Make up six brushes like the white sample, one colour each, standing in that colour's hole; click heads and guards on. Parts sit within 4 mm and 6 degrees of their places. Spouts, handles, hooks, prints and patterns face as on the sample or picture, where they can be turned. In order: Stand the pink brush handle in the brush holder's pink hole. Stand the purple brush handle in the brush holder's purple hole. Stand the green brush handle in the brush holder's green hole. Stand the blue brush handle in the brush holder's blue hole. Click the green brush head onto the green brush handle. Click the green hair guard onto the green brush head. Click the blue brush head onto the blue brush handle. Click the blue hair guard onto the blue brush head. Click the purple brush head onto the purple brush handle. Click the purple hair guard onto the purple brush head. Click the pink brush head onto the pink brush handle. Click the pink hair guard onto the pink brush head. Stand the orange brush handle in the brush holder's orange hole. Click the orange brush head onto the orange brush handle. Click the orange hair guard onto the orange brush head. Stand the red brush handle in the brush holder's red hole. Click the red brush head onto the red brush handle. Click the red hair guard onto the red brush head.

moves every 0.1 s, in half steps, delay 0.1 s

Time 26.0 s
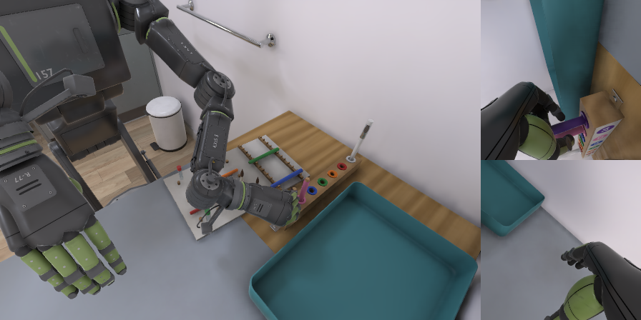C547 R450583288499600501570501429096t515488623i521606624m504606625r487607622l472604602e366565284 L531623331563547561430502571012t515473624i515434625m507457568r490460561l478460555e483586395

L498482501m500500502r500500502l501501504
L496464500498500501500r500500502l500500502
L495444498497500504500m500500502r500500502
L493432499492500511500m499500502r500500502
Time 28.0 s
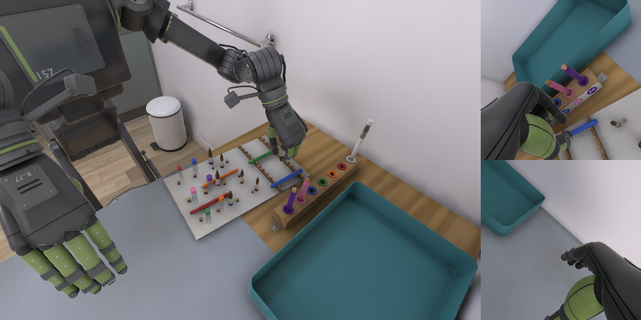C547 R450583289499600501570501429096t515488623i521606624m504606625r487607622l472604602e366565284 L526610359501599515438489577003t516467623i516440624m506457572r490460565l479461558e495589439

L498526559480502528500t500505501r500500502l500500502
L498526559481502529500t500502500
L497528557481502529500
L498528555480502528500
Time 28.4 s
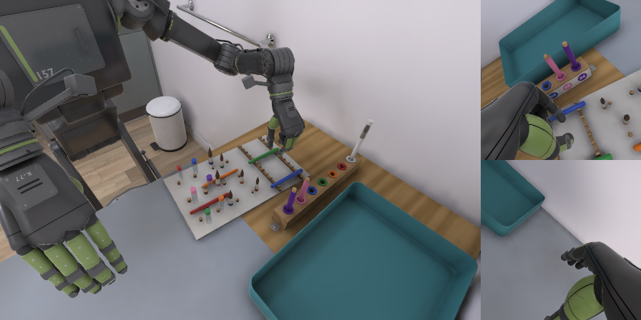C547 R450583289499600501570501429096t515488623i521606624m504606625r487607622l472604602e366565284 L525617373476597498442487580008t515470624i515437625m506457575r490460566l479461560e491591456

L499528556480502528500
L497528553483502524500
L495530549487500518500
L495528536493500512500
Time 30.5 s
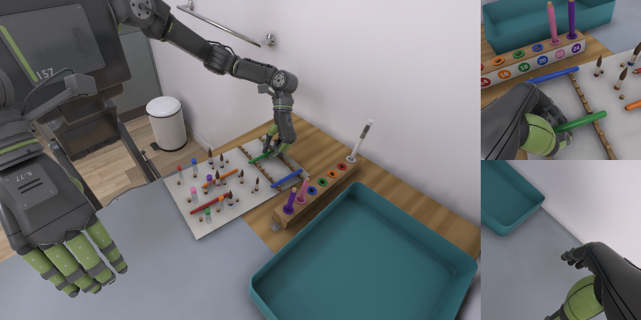C547 R450583289499600501570501429096t515488623i521606624m504606625r487607622l472604602e366565284 L524637387454587483446488583002t515466625i516441626m506457575r490460566l479461560e481597469

L496498500t501489497i502510496l501500497
L496496500m500500497r500500497
L497486499m500500497r500500497l501499498
L497474499m500500497l500500498
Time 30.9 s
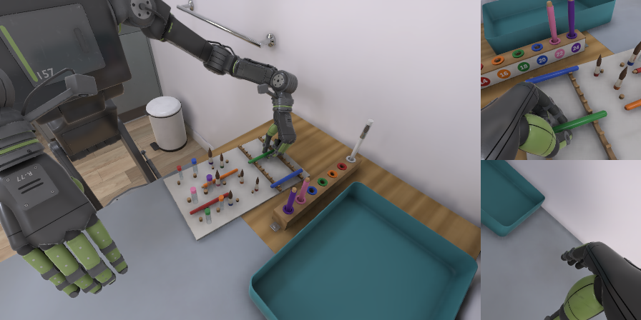C547 R450583289499600501570501429096t515488623i521606624m504606625r487607622l472604602e366565284 L524637387454587483446488583000t516465624i517442625m507457572r490460563l479461557e480597469

L500458496502502495500m500500497r500500497l500500498
L505448491504504489500i501509497m500500497r500500497l500500498
L510452484505508479500
L513466480508510471500m500500497r500499498l500499498
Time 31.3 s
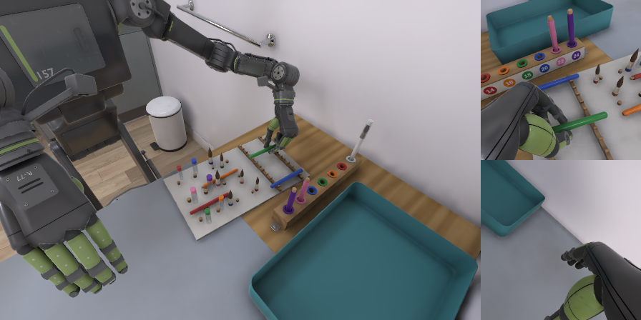C547 R450583289499600501570501429096t515488623i521606624m504606625r487607622l472604602e366565284 L525629386458589485446489584001t515465624i517442625m507456568r490460560l479460554e483594469

L514472478508510467500
L515474477510510466500m500500497r500499498l500499498
L515476477510510466500
L515478477507510465500
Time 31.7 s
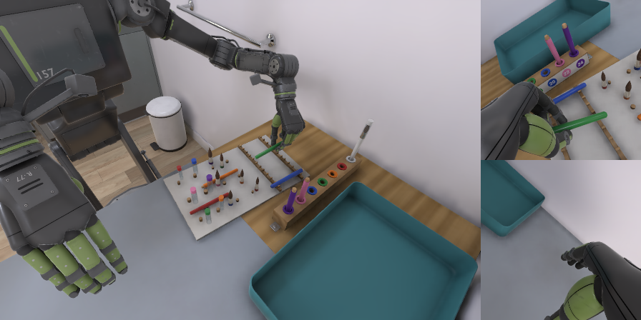C547 R450583289499600501570501429096t515488623i521606624m504606625r487607622l472604602e366565284 L529623382479598494451495587001t515465624i516442625m507456565r490459557l478459552e487591467

L515480477508512467500m500499499r499498499l500499499
L516480474508512467500
L518480473508510467500
L518482473510510466500
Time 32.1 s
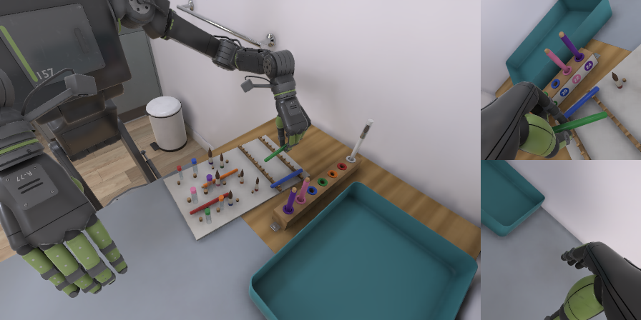C547 R450583289499600501570501429096t515488623i521606624m504606625r487607622l472604602e366565284 L535619377504600501458501591001t515465624i516442625m507456563r490458556l478458551e489590463

L516484474510510466500
L518484473508510467500
L519484475508510467500
L519486475508510467500
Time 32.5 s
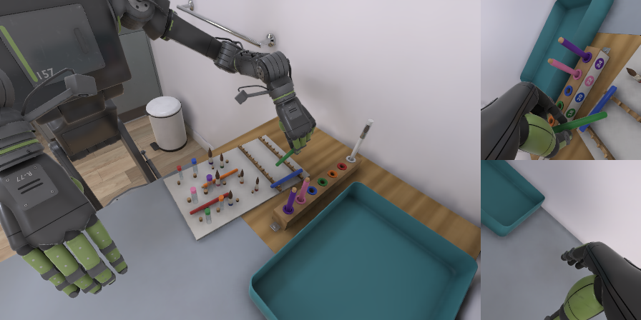C547 R450583289499600501570501429096t515488623i521606624m504606625r487607622l472604602e366565284 L540616371530595507466504594001t515465624i516442625m507455563r490457556l478458551e491590458

L521486474507512465500
L521486474510512466500
L521488474510510466500
L521488474508510467500
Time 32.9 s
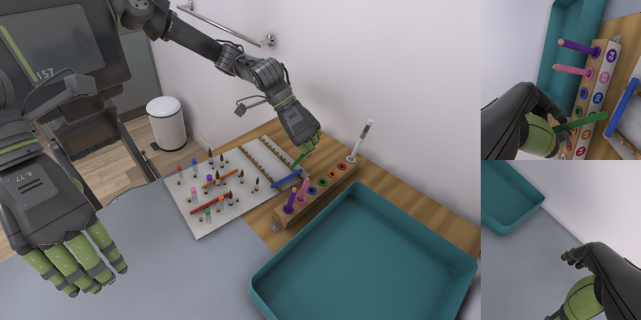C547 R450583289499600501570501429096t515488623i521606624m504606625r487607622l472604602e366565284 L546613365554584510476504597001t515465624i516442625m507455563r490457556l478458551e492591453

L519490475508510467500
L519490475508510467500t502490497
L520490477508510467500
L521490479508510467500
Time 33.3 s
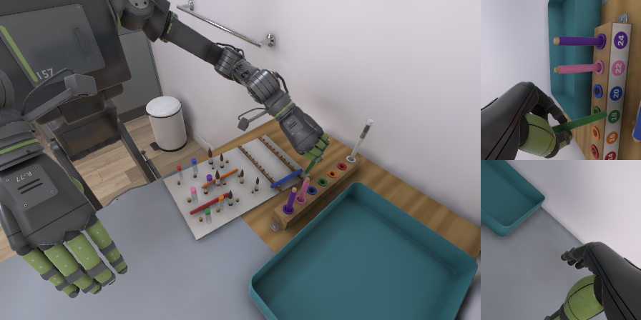C547 R450583289499600501570501429096t515488623i521606624m504606625r487607622l472604602e366565284 L552610359574567510484503599001t515465624i516442625m507455563r490457556l478458551e492592449

L519494480506510472500
L515500481505508479500
L508506489503504487500
L501512497
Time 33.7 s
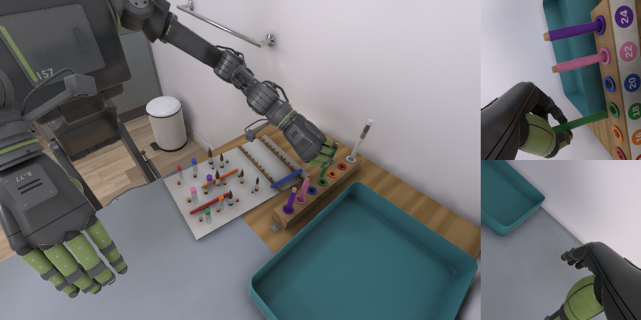C547 R450583289499600501570501429096t515488623i521606624m504606625r487607622l472604602e366565284 L557609354586550507491500600001t516465624i516442625m507455563r490457556l478458551e492593446

L498508501
L498502501
hold
hold
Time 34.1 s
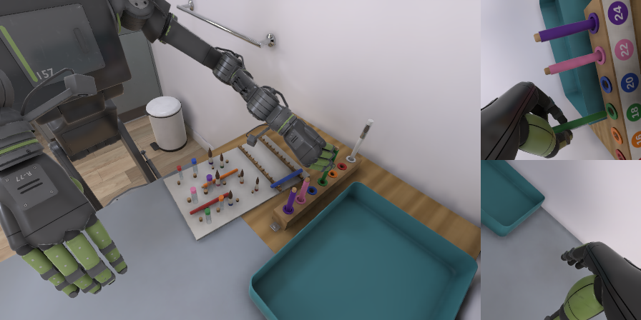C547 R450583289499600501570501429096t515488623i521606624m504606625r487607622l472604602e366565284 L558611354587548507492500600001t516465624i516442625m507455563r490457556l478458551e491594446

hold
hold
L497496499
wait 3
L498498501
L499500503
L499502503
L502504504499500503500
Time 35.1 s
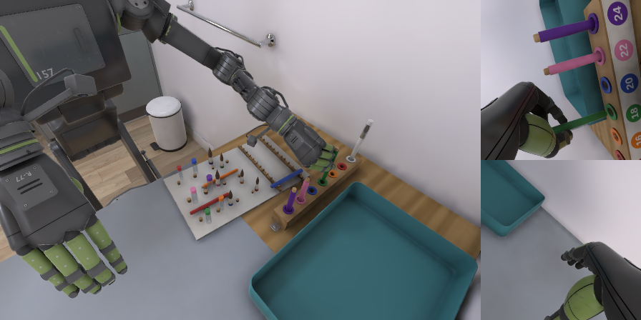C547 R450583289499600501570501429096t515488623i521606624m504606625r487607622l472604602e366565284 L558611354587548507492500600001t516465624i516442625m507455563r490457556l478458551e491594446

L501504502
L498504501
L496508500
L498508501
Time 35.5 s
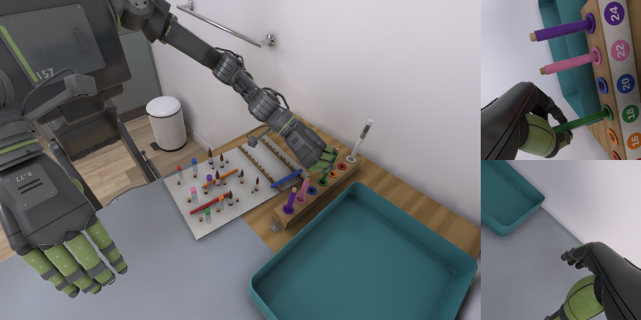C547 R450583289499600501570501429096t515488623i521606624m504606625r487607622l472604602e366565284 L558613354587549507492500600001t516465624i516442625m507455563r490457556l478458551e491595446

L498506501
L498506501
L498508501
L498508501
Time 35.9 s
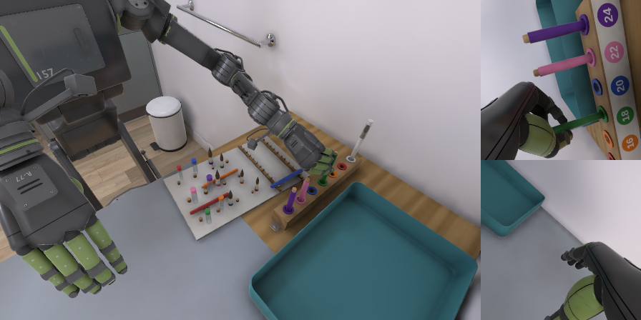C547 R450583289499600501570501429096t515488623i521606624m504606625r487607622l472604602e366565284 L558615354587549507492500600001t516465624i516442625m507455563r490457556l478458551e490595446

L498508501
L498508501
L497506499
L497506499
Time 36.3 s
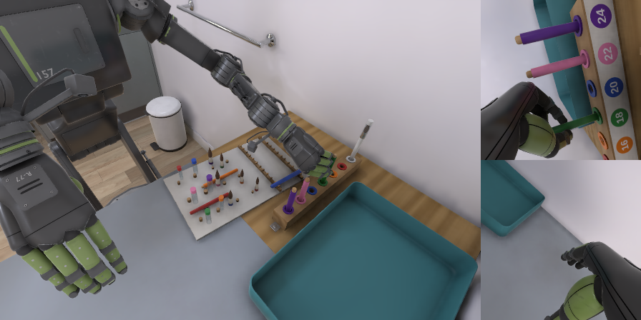C547 R450583289499600501570501429096t515488623i521606624m504606625r487607622l472604602e366565284 L558618354587549507492500600001t516465624i516442625m507455563r490457556l478458551e490596446

L496508502
L496508502
L498506501
L498506501
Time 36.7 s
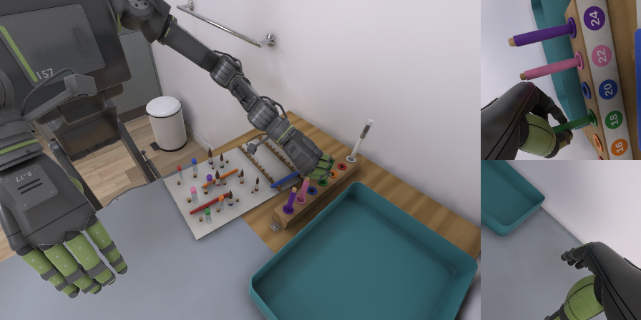C547 R450583289499600501570501429096t515488623i521606624m504606625r487607622l472604602e366565284 L558620354587549507492500600001t516465624i516442625m507455563r490457556l478458551e489597446

L498508501
L498508501t503489497i501508498
L498506501t501495499i500504499
L498502501t500501500i500501500
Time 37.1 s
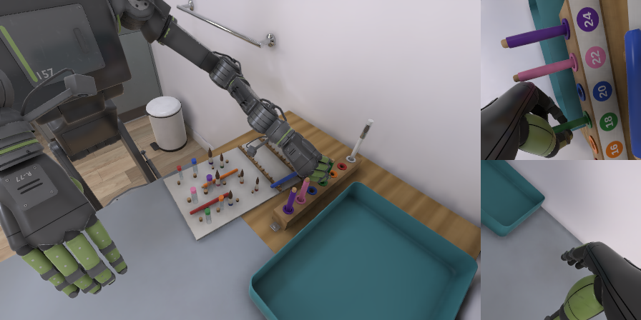C547 R450583289499600501570501429096t515488623i521606624m504606625r487607622l472604602e366565284 L558622354587549507492500600001t516464624i516442625m507455563r490457556l478458551e488598446

L498500501t500503500i500499500
Lt500504500i500496500
Lt500504500
Li500497500m500500501r500500501l500500501
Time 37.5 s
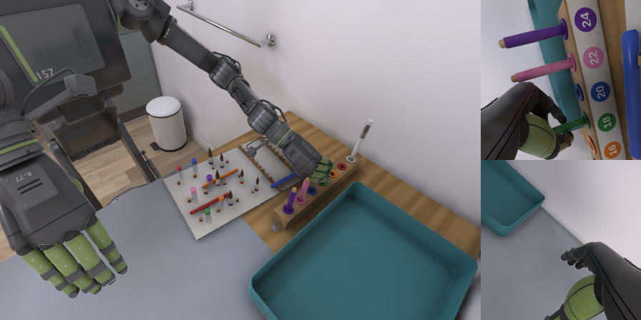C547 R450583289499600501570501429096t515488623i521606624m504606625r487607622l472604602e366565284 L558623354587549507492500600006t516468624i516439625m507455563r490457556l478458551e488598445

Li500497500m500500504r500500503l500502504
L496492500t499502500i499497500m500501504r500501503l500501503
L496482500m500501508r500502507l500501504
L494464501r500501504
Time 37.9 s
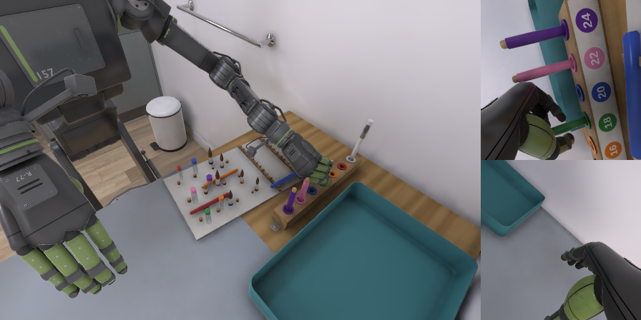C547 R450583289499600501570501429096t515488623i521606624m504606625r487607622l472604602e366565284 L558622354587549507492500600010t515471624i516435625m507456567r490458559l478459554e488598445

L487444502m499499504r500500504l501502504
L479442503496500506500m499500502r500500502
L475460508493498517500m500500502r500500502l501501503
L478478509488496526500m500500502r500500502
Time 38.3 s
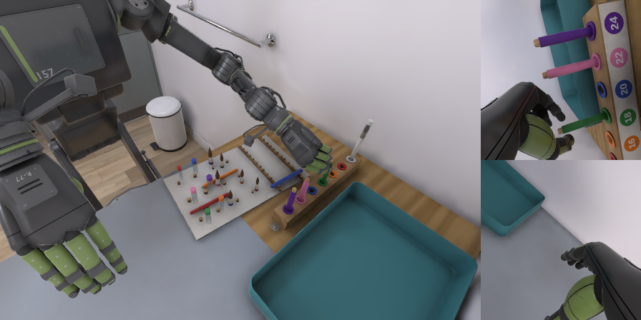C547 R450583289499600501570501429096t515488623i521606624m504606625r487607622l472604602e366565284 L555612354585553506492502600011t515472624i515434625m506457572r490459564l478461558e490595447

L486490507486494529500r500500502
L490494507485494532500r500501501
L492496506486494534500
L493498508486494534500t500497500i500503500
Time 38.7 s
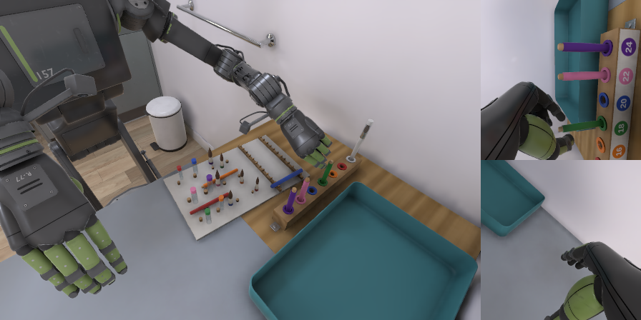C547 R450583289499600501570501429096t515488623i521606624m504606625r487607622l472604602e366565284 L552611356570571503486510599011t515472624i515434625m506456574r490460566l479461559e492593449

L491500509485494532500t501493498i501507498m500500498r500500498l500500499
L490502507485494532500t500498500i500502500m500500501r500499500l501500500
L491502509486494531500t500501500i500499500m500500501r500500501l500500501
L491502509486494531500i499497501r500500501
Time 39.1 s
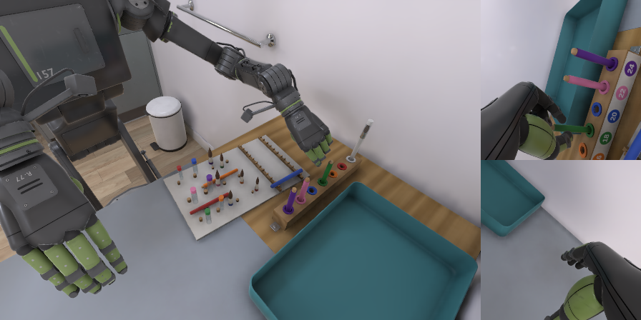C547 R450583289499600501570501429096t515488623i521606624m504606625r487607622l472604602e366565284 L549612357550587496478517596006t515468623i516438625m506456573r490460565l479461559e492592450

L491506509485496532500t500502501
L491508509485496532500
L491508509485494532500
L490510512486494534500
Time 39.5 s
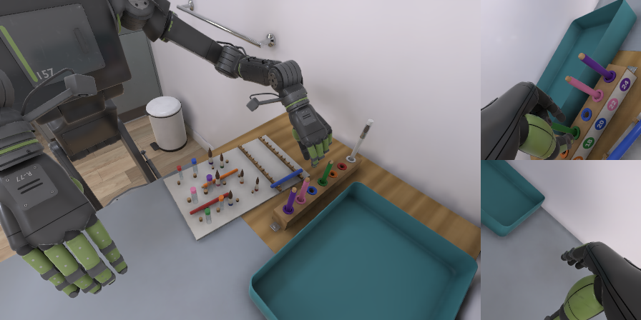C547 R450583289499600501570501429096t515488623i521606624m504606625r487607622l472604602e366565284 L547614359528595488470521593009t515471625i515436625m506456574r490460566l478461560e492591451

L490512512485494532500
L491514509485494532500
L491514509485494532500
L491512509486496531500
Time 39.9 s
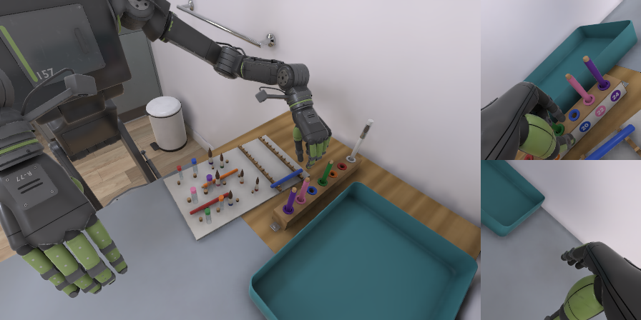C547 R450583289499600501570501429096t515488623i521606624m504606625r487607622l472604602e366565284 L544618360503597477460522589009t515471625i515436625m506456574r490460566l478461560e491592453

L489514510486496531500
L490514512486494531500
L492516511486494531500
L489518510486496527500
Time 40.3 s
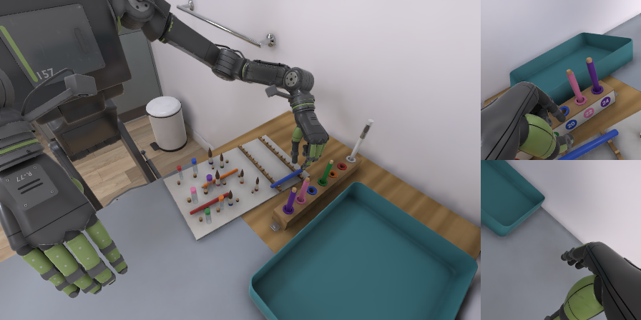C547 R450583289499600501570501429096t515488623i521606624m504606625r487607622l472604602e366565284 L542621362481592467451521585009t515471625i515436625m506456574r490460566l478461560e489595453

L485524510490496521500
L487526509495498513500
L491520504
L496512502
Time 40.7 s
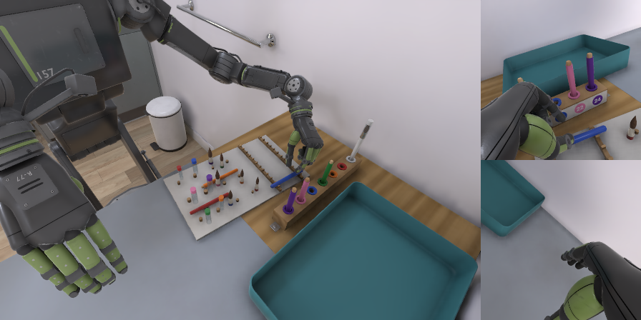C547 R450583289499600501570501429096t515488623i521606624m504606625r487607622l472604602e366565284 L539627364469587461447519582009t515471625i515436625m506456574r490460566l478461560e487598454

L497504499
hold
hold
hold
L496510502
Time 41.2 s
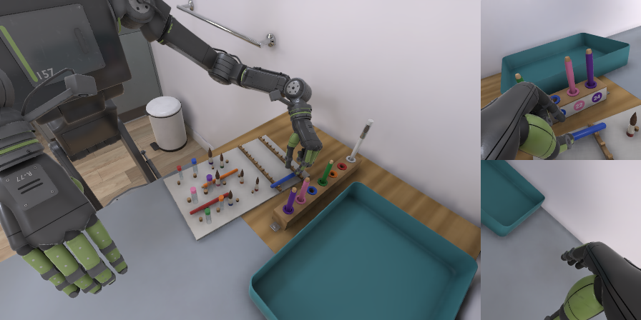C547 R450583289499600501570501429096t515488623i521606624m504606625r487607622l472604602e366565284 L539628364470587461447519583009t515471625i515436625m506456574r490460566l478461560e486598453

L496522502
L497530499
L497532499500498500500t500494500i501505500
L498524501
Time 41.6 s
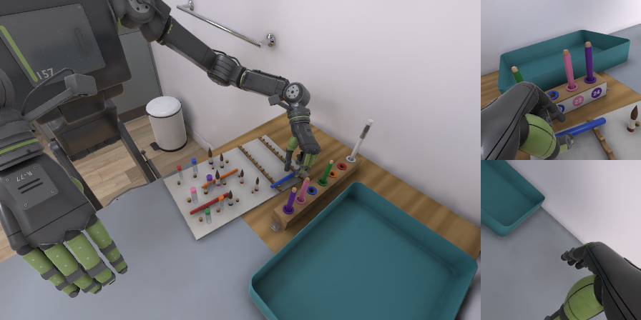C547 R450583289499600501570501429096t515488623i521606624m504606625r487607622l472604602e366565284 L539632364470587461447519583009t515471625i515436625m506456574r490460566l478461560e485600453

L498514501t500494500i501505500
Lt500494500i500505500
Lt500497499i500503499
Lt500493497i501507497m500500498r500500498l501500498
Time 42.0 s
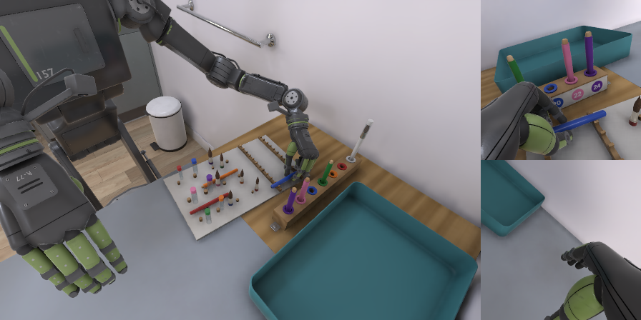C547 R450583289499600501570501429096t515488623i521606624m504606625r487607622l472604602e366565284 L539636364470587460446519582002t515466625i516440626m506456574r490460566l478461560e484601452

L497502499t501489496i502511496m500500497r500500497
L498498501t501488496m500500497r500500497l501500497
L496488502m500500497r500500497l501500497
L496476500m500500497r500500497
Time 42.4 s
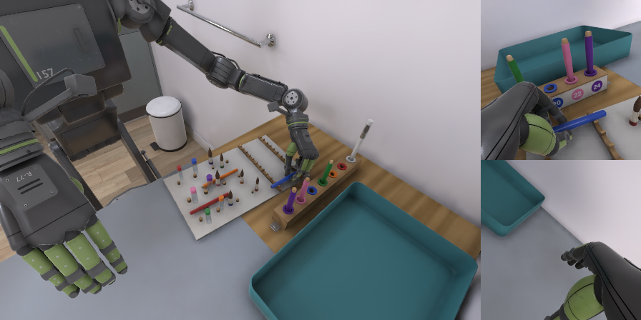C547 R450583289499600501570501429096t515488623i521606624m504606625r487607622l472604602e366565284 L539637364470587460446519582001t516465624i516442625m506456572r490460564l479461558e484601452

L497460499499504494500m500500497r500500497l501500498
L497450499500508487500m500500497r500500497l500500498
L496454500500512478500
L493462499499516471500m500500497r500499497l500500498
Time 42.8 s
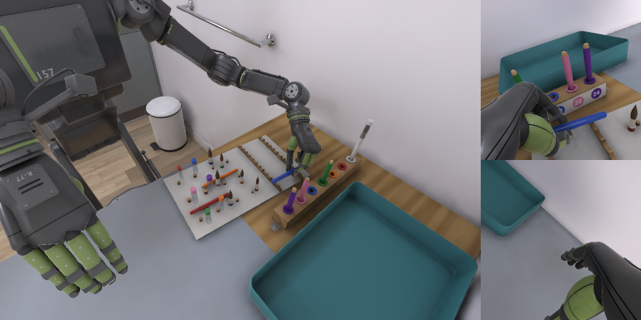C547 R450583289499600501570501429096t515488623i521606624m504606625r487607622l472604602e366565284 L539631364472588461448520583001t515465624i516441625m506456569r490460561l480461555e486599454

L495470498499518467500
L496474497499520467500m500500497l500499498
L497476495499520467500
L500478491499518467500m500499498r500499499l500499499
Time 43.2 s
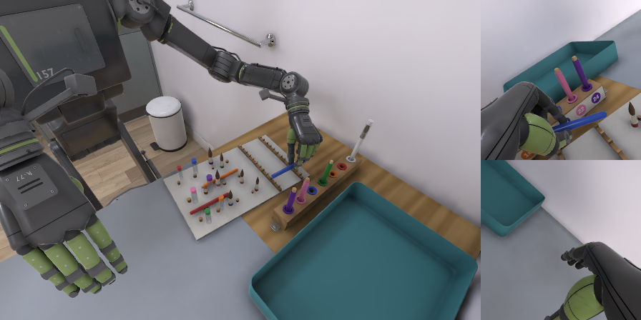C547 R450583289499600501570501429096t515488623i521606624m504606625r487607622l472604602e366565284 L539623364489592464467531589001t515465624i516441625m507456565r490459558l479461552e486598456

L501480488499518467500
L499482489500518469500
L499482489500518469500m500500499r499499499l500499499
L501482488499518467500
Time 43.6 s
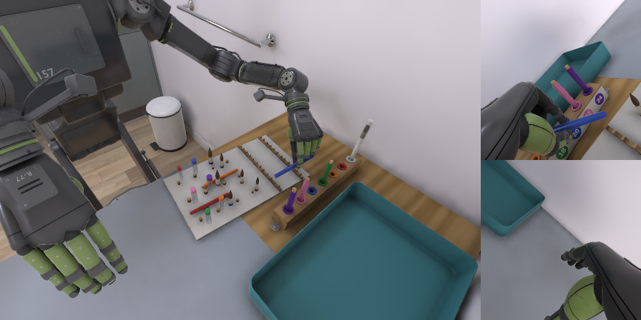C547 R450583289499600501570501429096t515488623i521606624m504606625r487607622l472604602e366565284 L540619361507593463489537592001t515465624i516441625m507455563r490458557l479460552e487597456

L501482488499518467500
L500482491500518469500
L500482491500518469500
L500482491499518467500
